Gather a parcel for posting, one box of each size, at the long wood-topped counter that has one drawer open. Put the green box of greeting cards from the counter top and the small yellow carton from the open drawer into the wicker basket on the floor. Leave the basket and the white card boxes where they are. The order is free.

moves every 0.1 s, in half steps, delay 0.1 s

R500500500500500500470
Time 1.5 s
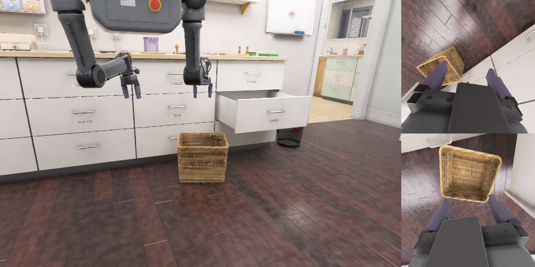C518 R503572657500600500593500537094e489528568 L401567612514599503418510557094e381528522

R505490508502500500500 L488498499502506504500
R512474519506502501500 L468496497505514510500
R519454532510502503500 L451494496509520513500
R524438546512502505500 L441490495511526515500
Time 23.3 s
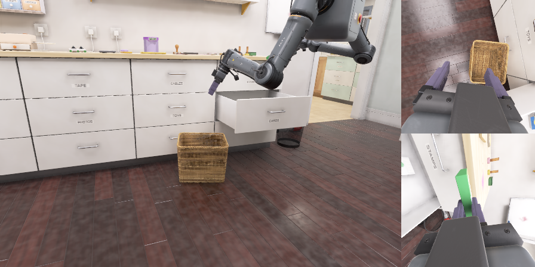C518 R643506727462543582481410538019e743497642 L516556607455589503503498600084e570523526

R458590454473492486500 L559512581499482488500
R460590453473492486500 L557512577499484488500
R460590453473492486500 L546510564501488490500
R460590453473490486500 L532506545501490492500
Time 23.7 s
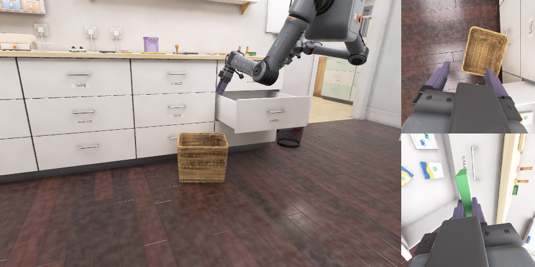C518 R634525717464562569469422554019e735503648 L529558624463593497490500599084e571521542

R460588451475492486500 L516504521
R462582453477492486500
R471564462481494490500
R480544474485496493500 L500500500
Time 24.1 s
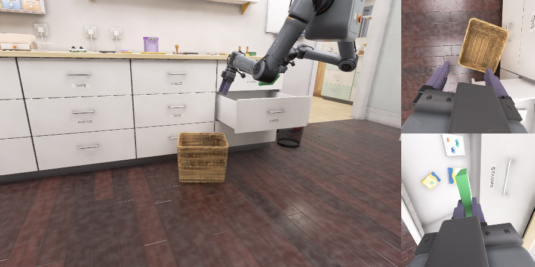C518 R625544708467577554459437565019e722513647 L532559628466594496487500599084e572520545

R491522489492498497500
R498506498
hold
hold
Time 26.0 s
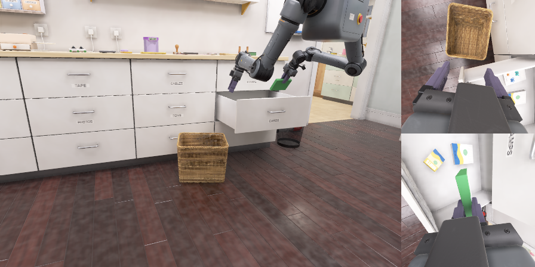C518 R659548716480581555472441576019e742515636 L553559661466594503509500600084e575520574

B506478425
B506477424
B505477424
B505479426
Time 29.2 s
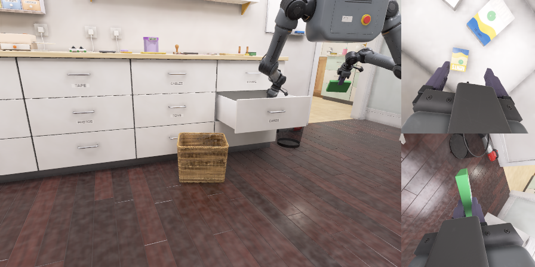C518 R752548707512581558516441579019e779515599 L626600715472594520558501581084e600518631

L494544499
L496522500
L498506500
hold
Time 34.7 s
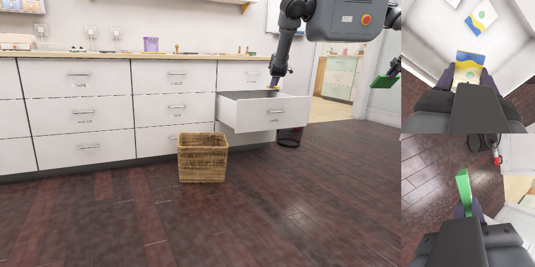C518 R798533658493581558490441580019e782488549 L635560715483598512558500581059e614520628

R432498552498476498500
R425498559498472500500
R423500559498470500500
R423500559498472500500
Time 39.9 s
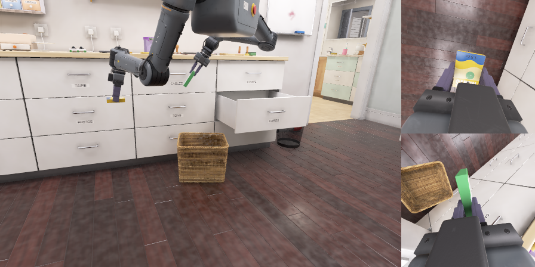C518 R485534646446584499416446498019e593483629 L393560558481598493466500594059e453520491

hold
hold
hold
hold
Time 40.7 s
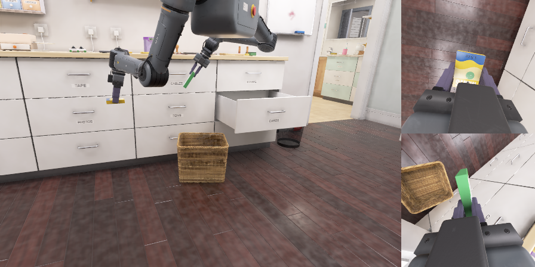C518 R485537646446584499416446498019e593486629 L392563557481598493465500594059e453523491

R500540500e500540500 L500542502e500540498
R500550500e500546498 L500550500e498542496
R500550500e500544496 L500548498e498540498
R500542500e500540498 L500540500e500538498
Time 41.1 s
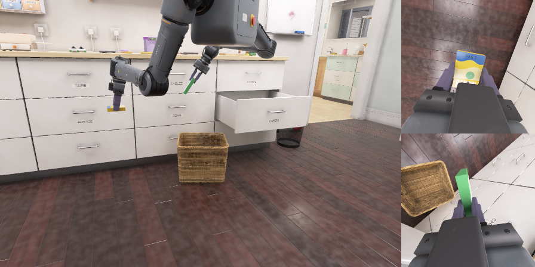C518 R485547646446584499416446498019e593496628 L392573557481598493466500594059e453532491

R500538500e500538500 L498538502e500538500
R500538500e500540500 L500540502e500540500
R500536500e500540500 L500538500e500540500
R500538500e500540500 L500538500e500540500
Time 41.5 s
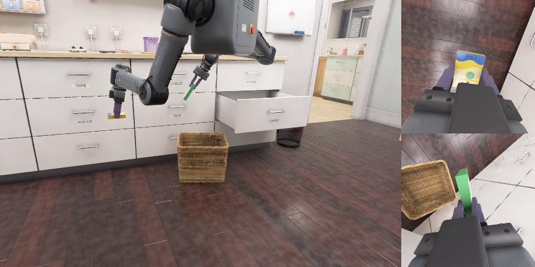C518 R485556646446584499416446498019e593504628 L392582558481598493466500594059e453541490

R500538500e500540500 L500538500e500540502
R500540500e500540500 L500540500e500540500
R500536500e500538500 L500536500e500540500
R500538500e500540500 L500538500e500540500
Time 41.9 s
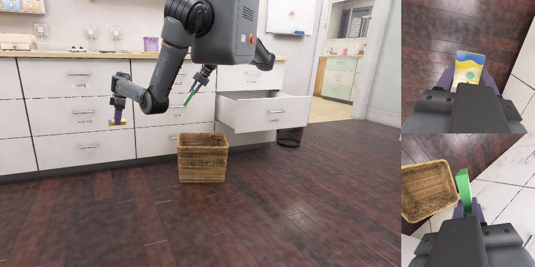C518 R485565645446584499416446498019e593513628 L392591558481598493465500594059e453549490

R500538500e500540500 L500540500e500540500
R500538500e500540500 L500540500e500540500
R500540500e500540500 L500538500e500540500
R500540500e500540500 L500538500e500540500
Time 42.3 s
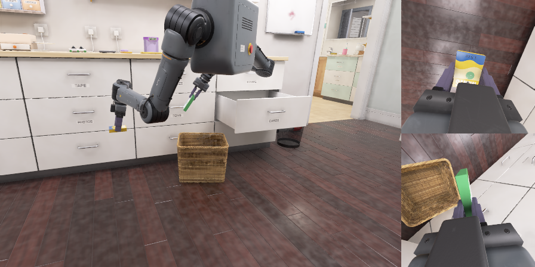C518 R485574645446584499416446498019e593522628 L392600557481598493465500594059e453558490

R500538500e500540500 L500540500e500540500
R500538500e500540500 L500538502e500540502
R500536502e500540502 L500536500e500540502
R500528502e498536504 L500528500e502540504
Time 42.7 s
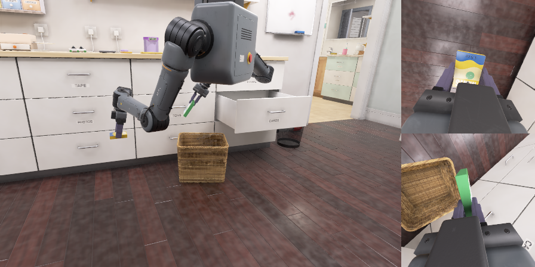C518 R485582645446584499416446498019e593531629 L392608558481598493466500594059e453567491

R500518500e498526504 L500518500e502528504
L500508502
hold
L498502500
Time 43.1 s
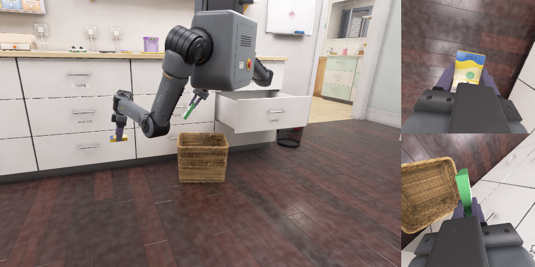C518 R485584645446584499416446498019e593534629 L392611558481598493465500594059e453571491

hold
hold
R502524498
R505550493
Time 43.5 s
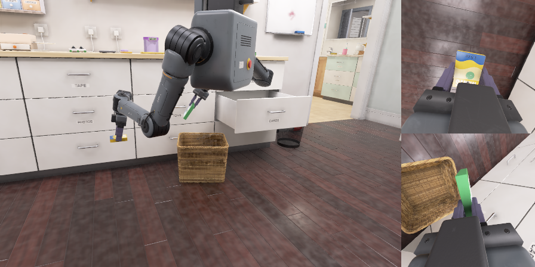C518 R485587645446584499416446498019e594535628 L392611558481598493465500594059e453571491

R509576489
R509594489
R507604489
R505606491 L500500500
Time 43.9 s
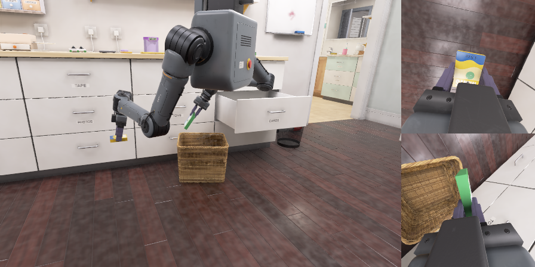C518 R487606643446584499416446498019e595542621 L392611557481598493465500594059e453571491

R502606496
R498606498
R496606498
R494606499
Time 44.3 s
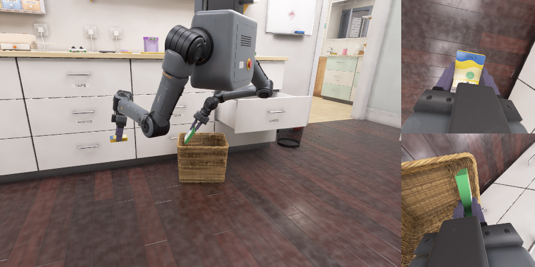C518 R487630642446584499416446498019e591551615 L392611558481598493465500594059e453571491

R492606499
R492606499500500500500e456546480
R492606501e452546480
R490606501
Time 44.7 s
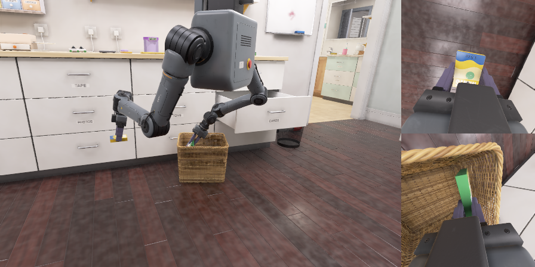C518 R485654642446584498416446498019e581561611 L392611558481598493465500594059e453571491

R492604501
R492602501
R494590501
R496574500
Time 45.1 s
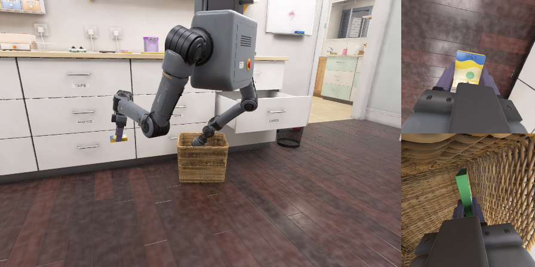C518 R483677642445584498416445498019e567569610 L392611558481598493465500594059e453571491

R498556500500500500500
R498542500
R500536502
R502532502500500500540
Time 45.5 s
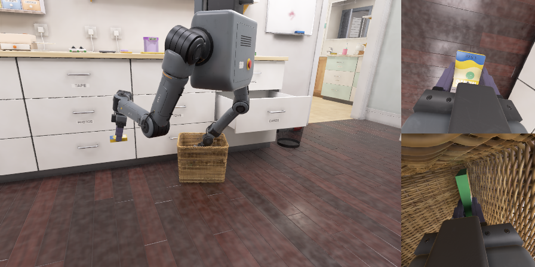C518 R483688642445584498416445498019e556572610 L392611558481598493465500594059e453571491

R500518500500500500540
R500506500500500500540
R502502500500500500540
R502500500500500500538
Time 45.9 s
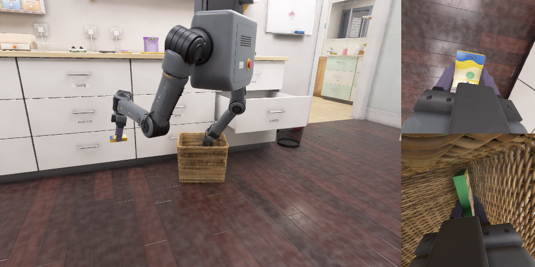C518 R483690642445584498416445498042e553572610 L392611558481598493465500594059e453571491

hold
hold
hold
hold
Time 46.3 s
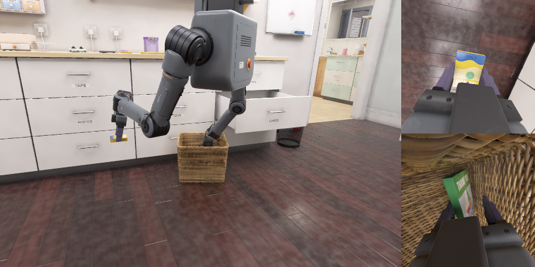C518 R483690642445584498416445498066e554572610 L392611558481598493465500594059e453571491

hold
R498520500501500492500
R498542500501500484500
R502548500500500482500
R516544503502500478500
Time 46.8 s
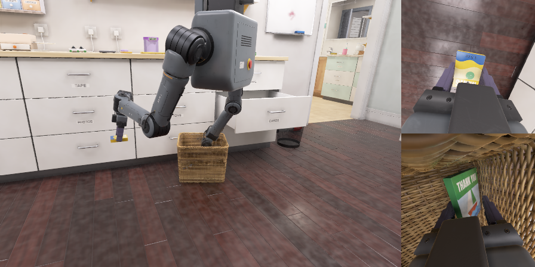C518 R483697642453588499412453498066e543573611 L392611558481598493466500594059e453571491

R532526503502500476500
R542500502500500476500
R536468503501500484500
R516438503e592492498
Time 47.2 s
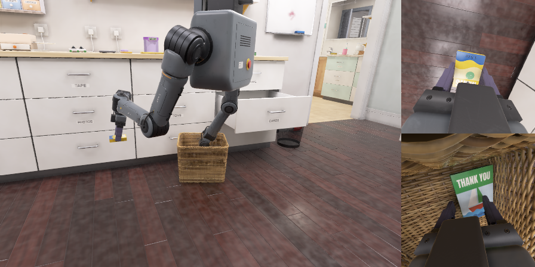C518 R490697642468595499405468497066e548572612 L392611558481598493465500594059e453571491

R500418500500500502500
R486406499
R478400498499500506500
R476398500499500510500
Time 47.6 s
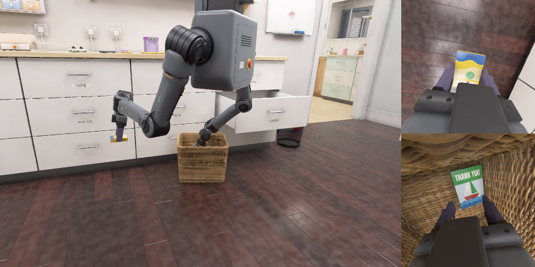C518 R488677642466594500406466497066e566568613 L392611557481598493465500594059e453571491

R478398500499500510500e553476505
R482398500499500510500
R480398498499500510500
R478398498497500510500
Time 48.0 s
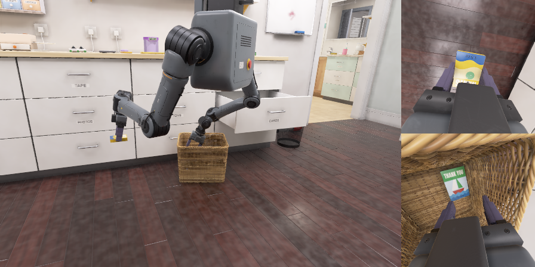C518 R484655642459591500409459498066e577562614 L392611558481598493465500594059e453571491

R476400500497500510500
R476402502499500510500e519478512
R482418500499500508500e513484509
R486438497499498506500e509488509
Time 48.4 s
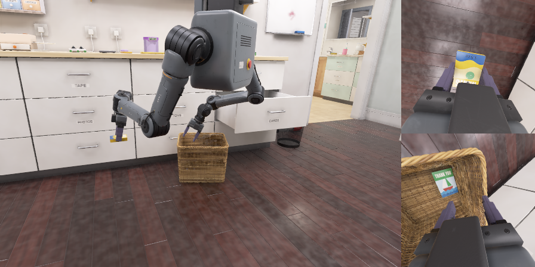C518 R480634642453588499412453498066e582557617 L392611558481598493465500594059e453571491

R492462497
hold
hold
hold
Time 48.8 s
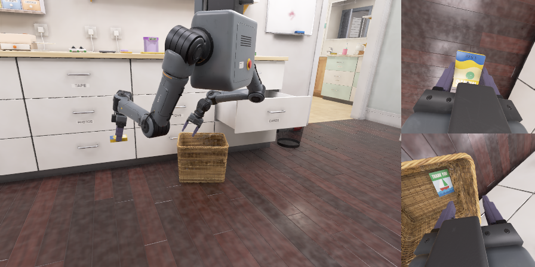C518 R479629642452588499412452497066e582556618 L392611558481598493465500594059e453571491

hold
R500496478500506500500 L508504477
R498492452500512500500 L516510452500498500500
R499492422500518500500 L527516423500496500500
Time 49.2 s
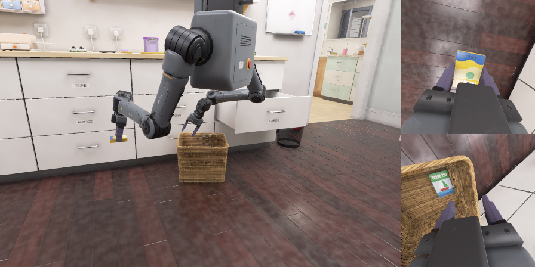C518 R478628638452588501412452501066e584557615 L393612553481598493465500594059e456573488

R499490400500522500500 L534518405498496500500
R498488392500522502500e525522421 L535522396498494500500
R497486394500524502500 L533522399
R495484398500524502500 L533520401500496500500
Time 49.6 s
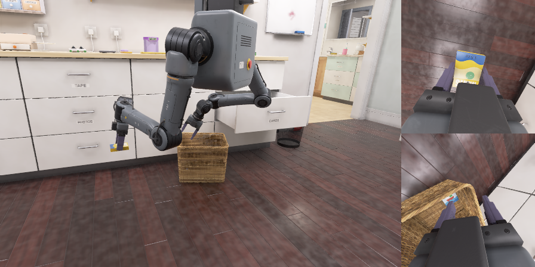C518 R478625615452587509414451516066e589561599 L401616531481598493462500592059e470580473

R494486406500522502500e519508420 L533518403500494500500
R497490424500518500500e511506443 L533520401498494500500
R499492444500514500500e504502478 L533520401498496500500
R500496472e502500498 L532520403500496500500
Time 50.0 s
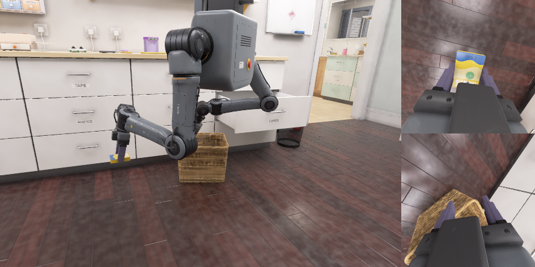C518 R477623597454587515417451528066e592562587 L408620509481598492458500591059e485581460

R500498496e500500502 L530518411500494500500
L526516429
L517512448
L507506471
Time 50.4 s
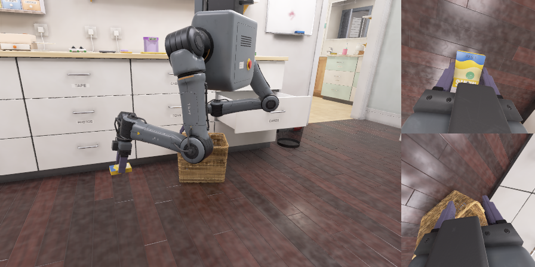C518 R477623596454587516418451529066e592562587 L414624492482598491456500590059e497579452

L501500492500498500500
hold
hold
hold
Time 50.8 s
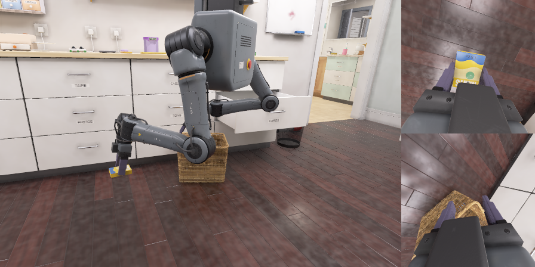C518 R476623597454587516418451529066e592562587 L414624491482598491455500589059e498579451

hold
B500500499
B501499494
B502498487
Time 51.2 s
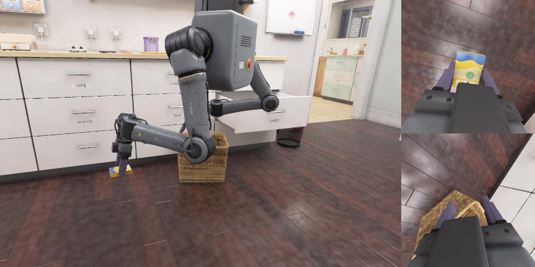C518 R477623597454587516418451529066e592562587 L413624492482598491456500590059e497579452

B503498481
B503497475
B504496468
B505495462
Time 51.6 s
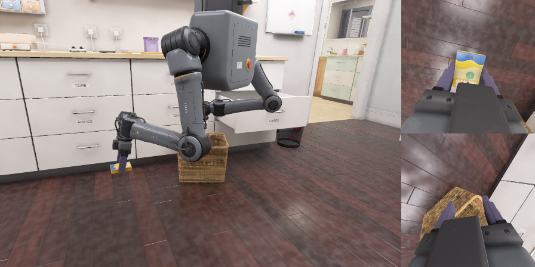C518 R483623602455587520420451536066e597562583 L411624502481598493463500593059e492579455

B506494456
B507493451
B507493446
B508492441
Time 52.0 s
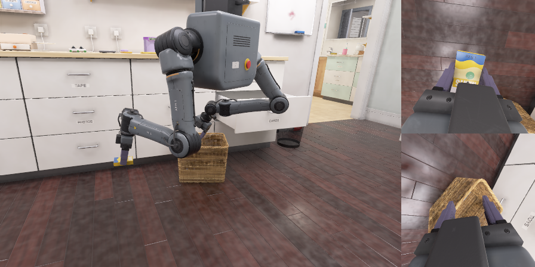C518 R495623611458587526427451547066e605562575 L409624523480598495477500597059e482579464

B508492436
B509491432
B509491428
B510490426
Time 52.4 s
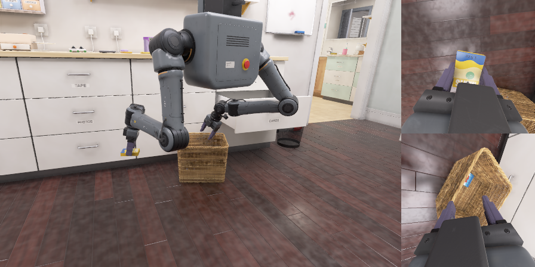C518 R514623619465587534438451561066e614562562 L412624551480598500498500600059e471579479

B510490423
B510489421
B510489419
B511489418
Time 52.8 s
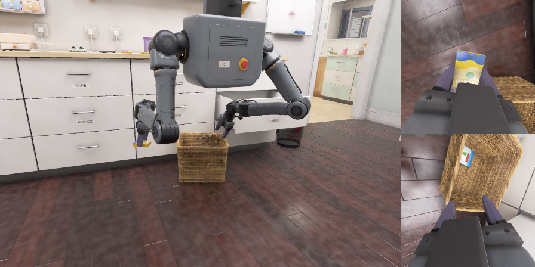C518 R537623624474587542455451574066e621562544 L422624583480598505522500598059e462579498

B511489417
B511489417
B511489417
B510489418
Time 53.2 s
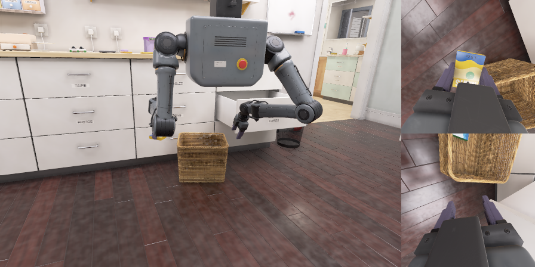C518 R563623623486587547475451584066e623562524 L441624613482598510546500589059e457579521

B510489420
B510489422
B510490424
B510491427
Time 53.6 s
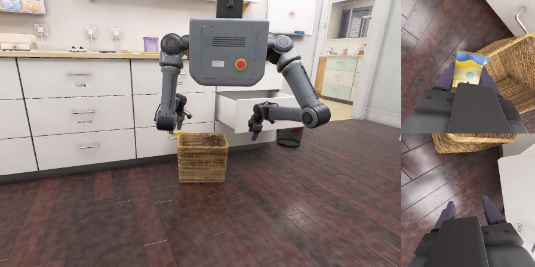C518 R586623616497587549496451587066e621562505 L465624635485598514566500575059e459579542

B509491431
B508491435
B508492439
B508493443
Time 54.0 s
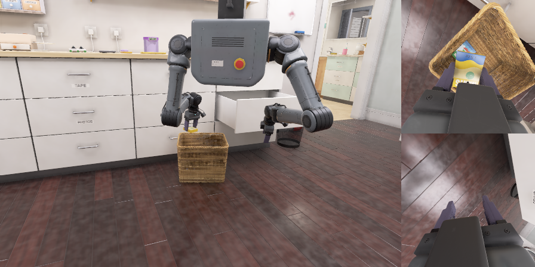C518 R604623606507587549514451586066e615562491 L489624649488598516580500560059e464579560

B507493448
B506494454
B505495460
B505495465
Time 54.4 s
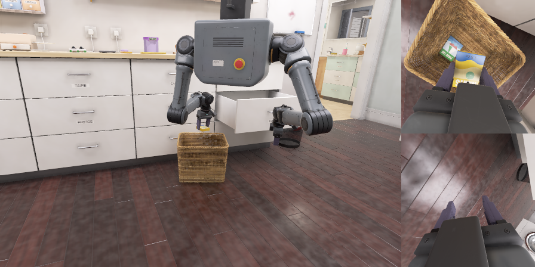C518 R615623597514587547526451583066e609562481 L508624656490598518588500547059e470579571

B504496471
B503497478
B502498484
B501499491
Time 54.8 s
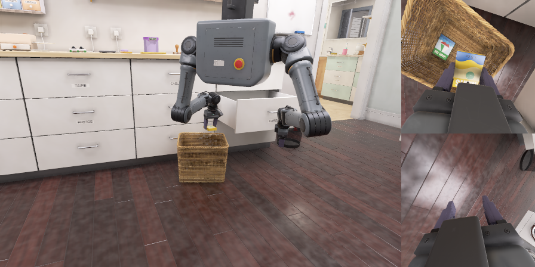C518 R620623591518587546532451581066e606562476 L518624659492598519591500541059e474579576

hold
hold
hold
hold
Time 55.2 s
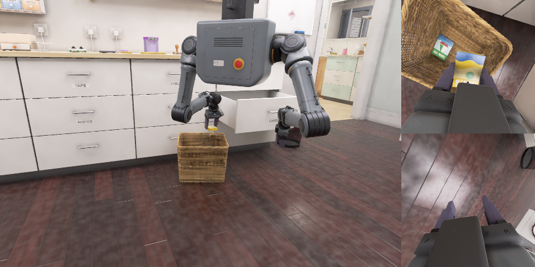C518 R620623591518587546533451581066e606562476 L518624659492598519591500540059e474579577

hold
L500524502
L498550502
L494576503
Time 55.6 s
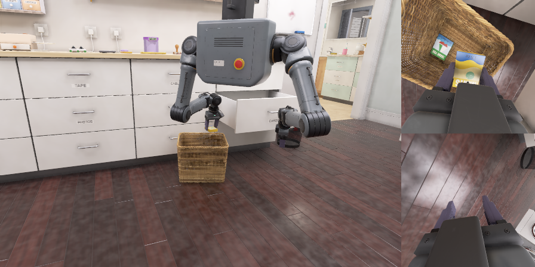C518 R621623591518587546533451581066e606562476 L518630659492598519591500540059e469578580

L492594505
L492604505
L494608503
L496608502
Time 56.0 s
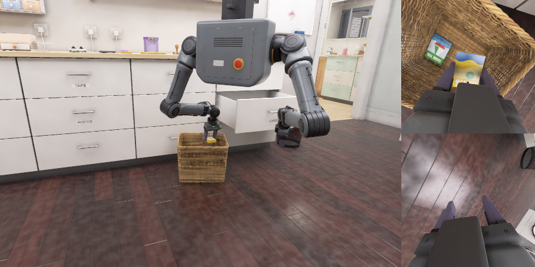C518 R620623591518587546533451581066e606562476 L517652660491598519591501540059e455574595

L496608502
L496608500e512498549
L494608503
L494606505
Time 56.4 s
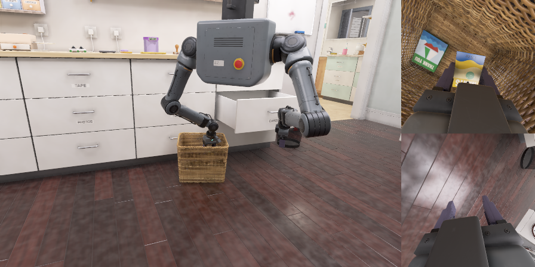C518 R620623591518587546533451581066e606562476 L515676660491598519591500540059e458574606

L496604502
L498592502
L502576500
L502556500
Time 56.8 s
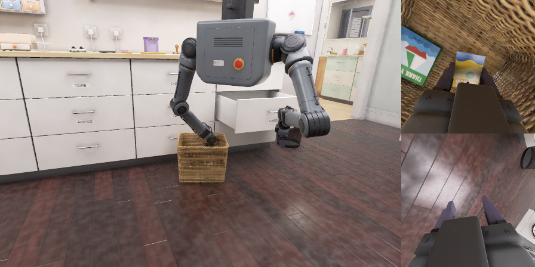C518 R620623591518587546533451581066e606562476 L514697661492598519592500540059e472577611

L500542500
L498536500
L500532500500500500525
L502520500
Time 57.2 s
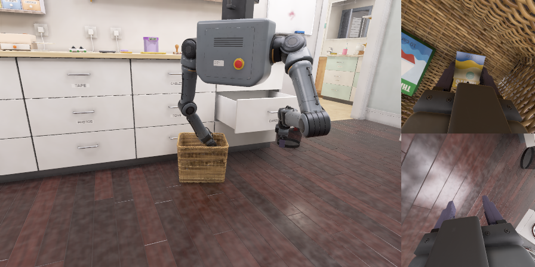C518 R620623591518587546533451581066e606562476 L514706661492598519592500540059e482578613

L502506500
hold
hold
hold
